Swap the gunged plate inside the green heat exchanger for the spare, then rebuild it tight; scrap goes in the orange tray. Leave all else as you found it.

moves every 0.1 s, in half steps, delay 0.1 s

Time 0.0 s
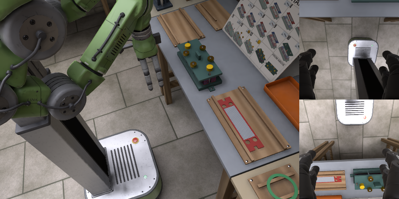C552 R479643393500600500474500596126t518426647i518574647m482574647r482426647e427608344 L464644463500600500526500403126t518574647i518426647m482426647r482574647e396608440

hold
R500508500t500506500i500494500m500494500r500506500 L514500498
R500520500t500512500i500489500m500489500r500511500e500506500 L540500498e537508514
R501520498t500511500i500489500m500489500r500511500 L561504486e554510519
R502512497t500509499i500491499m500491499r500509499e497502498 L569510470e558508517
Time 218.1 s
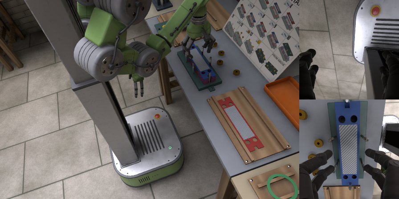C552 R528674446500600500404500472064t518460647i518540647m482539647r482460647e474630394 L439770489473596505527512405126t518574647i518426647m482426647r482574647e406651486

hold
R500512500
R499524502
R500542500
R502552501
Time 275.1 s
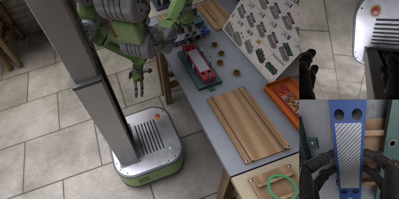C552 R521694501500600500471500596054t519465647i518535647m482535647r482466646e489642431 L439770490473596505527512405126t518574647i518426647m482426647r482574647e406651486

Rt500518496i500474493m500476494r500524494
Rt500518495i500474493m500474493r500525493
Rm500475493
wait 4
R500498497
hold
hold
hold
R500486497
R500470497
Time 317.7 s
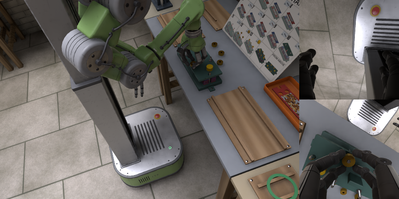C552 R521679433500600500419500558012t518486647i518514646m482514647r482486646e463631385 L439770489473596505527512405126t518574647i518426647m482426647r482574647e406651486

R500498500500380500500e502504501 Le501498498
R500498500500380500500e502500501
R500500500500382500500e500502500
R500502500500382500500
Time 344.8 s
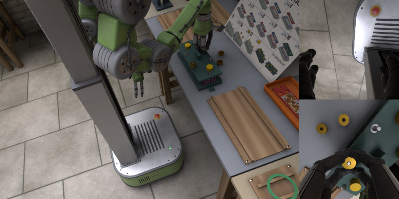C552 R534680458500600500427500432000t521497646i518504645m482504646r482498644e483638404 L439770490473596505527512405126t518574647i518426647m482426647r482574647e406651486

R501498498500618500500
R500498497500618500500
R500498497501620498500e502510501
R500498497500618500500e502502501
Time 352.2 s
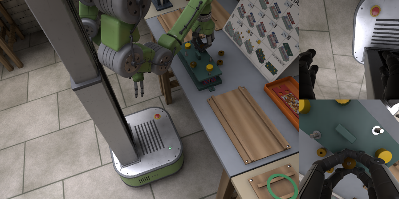C552 R535681458500600500427500568000t520495646i518502644m482505646r482499644e484641405 L439770490473596505527512405126t518574647i518426647m482426647r482574647e407650486

R498498499500620500500e500500500
R498498499500620500500e502500501
R498498499500618500500m500453458e502498501
R498498499501618498500e500500500
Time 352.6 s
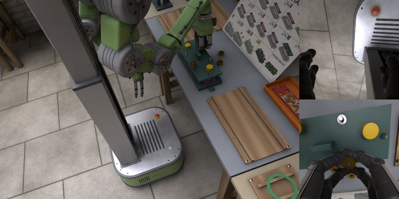C552 R535681458500600500494500600000t520494646i518502644m482505646r482499644e484641405 L439770490473596505527512405126t518574647i518426647m482426647r482574647e407651486

R498498499501618498500e500500500
R498498499502620501500e500500500
R498498499502620501500
R498498499500620500500
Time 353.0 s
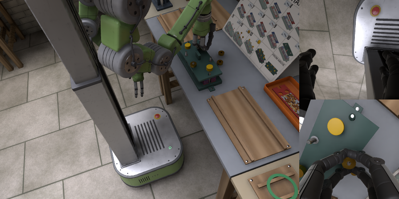C552 R535681458500600500571500570000t520494647i518502644m482506647r482499644e484641405 L439770489473596505527512405126t518574647i518426647m482426647r482574647e406651486

R498498499500612500500i500459464m500453458r500540464
R498498499501570498500t498527482i500469477m500462471r500531477
R498498499501526498500t498508494i500492495m500487491r500507495
R497498500500504500500t499492500i500511503m500506499r500488502
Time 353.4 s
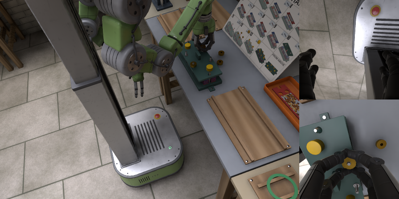C552 R535681458500600500600500504000t520495646i518501643m482506647r482500644e485644405 L439770490473596505527512405126t518574647i518426647m482426647r482574647e406651486

Rt499492500i500514503m500508499r500486503
Rt499492502i500514504m500509502r500485504
R498498499i500512503m500507502r500488503
Ri500504501m500503501r500495501
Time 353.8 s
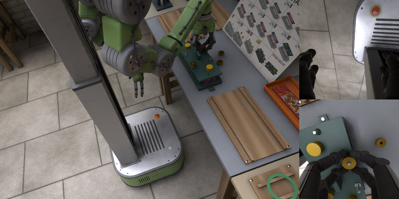C552 R535681458500600500600500502011t519486647i518513646m482514646r482487646e485644406 L439770489473596505527512405126t518574647i518426647m482426647r482574647e406651486

Ri500500499m500501500r500499500
Ri500498500m500499500r500502500
hold
Ri500499500
hold
R498498499500492500500
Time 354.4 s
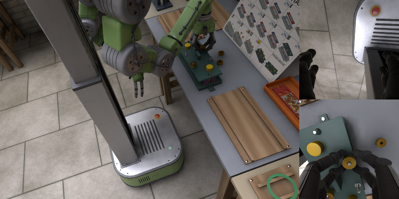C552 R535681458500600500600500503013t518486647i518515647m482514647r482485647e485644406 L439770489473596505527512405126t518574647i518426647m482426647r482574647e406651486

R498492499500452500500
R498488499500410500500e495466494 Le500502500
R500490500500386500500e493460492 Le500502500
R501496496500382500500
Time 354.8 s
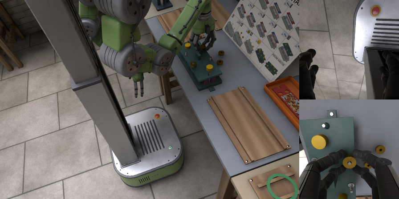C552 R534679458500600500590500544013t518486647i518514646m482514647r482486647e484639405 L439770490473596505527512405126t518574647i518426647m482426647r482574647e406651486

R501498496500382500500
R500498497500380500500
R500500500500380500500
R500500500500382500500
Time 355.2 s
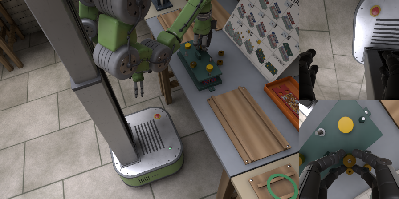C552 R535679458500600500524500597013t518486647i518514646m482514647r482486647e483635404 L439770489473596505527512405126t518574647i518426647m482426647r482574647e406651486

R498500499500382500500
R498498499500382500500e497472498 Le499500502
R498500499500382500500
R500500500500382500500
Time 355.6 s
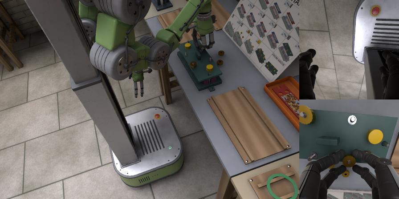C552 R534679458500600500452500588013t518486647i518514646m482514647r482486647e482632403 L439770490473596505527512405126t518574647i518426647m482426647r482574647e406651486

R500498500498382499500
R501498498498382499500e500492500
R498500499500382500500e500500500
R498500499500380500500e500504500
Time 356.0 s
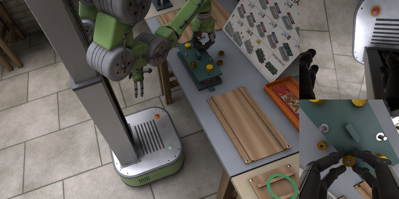C552 R535679458500600500402500521013t518486647i518514646m482514647r482486647e482628403 L439770489473596505527512405126t518574647i518426647m482426647r482574647e406651486

R498498499500380500500e500500500
R498500499500382500500e502502501
R500502497500382500500e500500500
R501500498500382500500e500498500
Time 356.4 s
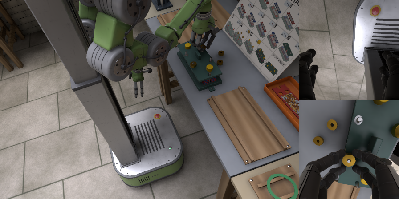C552 R534679458500600500420500440012t518486647i518514646m482514647r482486647e482629403 L439770490473596505527512405126t518574647i518426647m482426647r482574647e406651486

R500498500500380500500e502500501
R498500499500380500500e500502500
R498502499500382500500e500502500
R500506497500382500500t500504500i500498500m500498500r500503500
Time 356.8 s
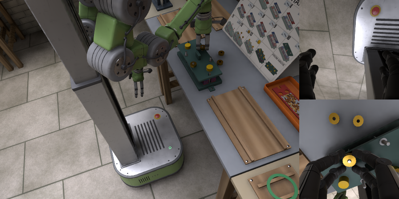C552 R534679458500600500494500400012t518486647i518514646m482512647r482486647e482629403 L439770490473596505527512405126t518574647i518426647m482426647r482574647e406651486

R501508498500382500500t500506500i500496501m500495500r500506500e500504500 Le500498500
R501508498500390500500t500506500m500495500
R500504500500430500500t500506500i500495500m500495500r500506500
R498500499500480500500t500505500i500494500m500494500r500506500
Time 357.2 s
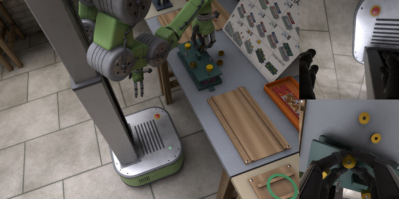C552 R535681458500600500575500434003t518492647i518511647m482509647r482491647e482628403 L439770489473596505527512405126t518574647i518426647m482426647r482574647e406651486

R498500499500542500500t500507497i500490496m500490496r500510496
R498500499500590500500t500521488i500471483m500471483r500529483
R498500499500614500500t500529481i500461471m500461471r500539471
R498500499501620498500t499530479i500460468m500459467r500540467
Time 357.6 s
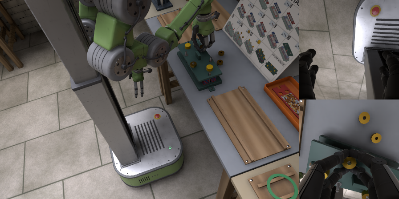C552 R534681458500600500554500416000t519497646i518504645m482504646r482496646e482630403 L439770490473596505527512405126t518574647i518426647m482426647r482574647e406651486

R498498499501620498500t499532476i500458463m500457462r500541463
R498498499500620500500t498533474i500456461m500455460r500542462e503512502
R498498499500618500500m500454459
R498498499500620500500
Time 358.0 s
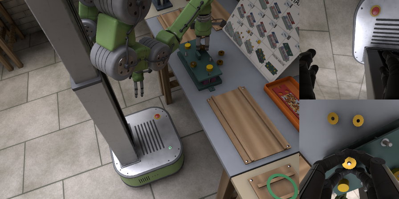C552 R534681458500600500462500408000t520497646i518504645m482504646r482499644e483634403 L439770490473596505527512405126t518574647i518426647m482426647r482574647e406651486

R498498499500620500500
R498498499500618500500
R498498499500618500500
R498498499500620500500
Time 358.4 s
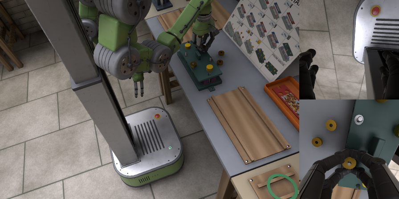C552 R535681458500600500409500459000t520496646i518504645m482505646r482499644e483638404 L439770490473596505527512405126t518574647i518426647m482426647r482574647e406651486

R498498499500620500500
R498498499500618500500e503508502
R498498499500618500500e500500500
R498498499500618500500e498498499
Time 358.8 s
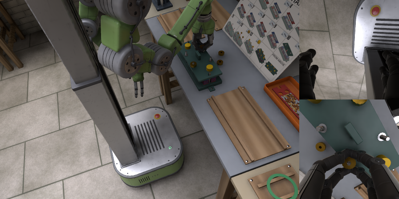C552 R535681458500600500409500542000t520497646i518503645m482504646r482499644e484641405 L439770490473596505527512405126t518574647i518426647m482426647r482574647e406651486

R498498499500620500500e498498499
R498498499500618500500m500454458e498498499
R498498499500618500500
R498498499501620498500e500504500
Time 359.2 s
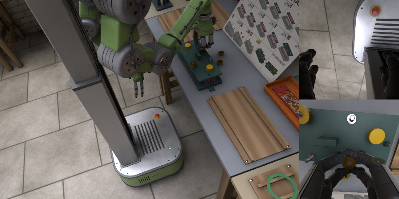C552 R535681458500600500473500596000t520496646i518504645m482505646r482499644e484641405 L439770489473596505527512405126t518574647i518426647m482426647r482574647e406651486

R498498499501620498500e498498499
R498498499500618500500e500498500
R498498499500618500500e502502501
R498498499500620500500i500457462e500502500
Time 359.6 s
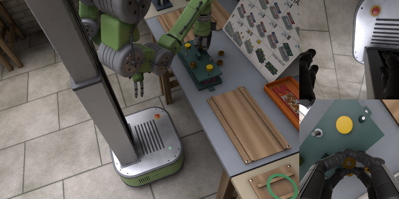C552 R535681458500600500555500584000t520497645i518503645m482505646r482499644e484641405 L439770489473596505527512405126t518574647i518426647m482426647r482574647e407650486

R498500499501620498500
R498500499501612498500t498534475i500457462r500541463
R498500499500572500500t498525483i500467475m500463472r500531476
Rt499506495i500490493m500487491r500508494
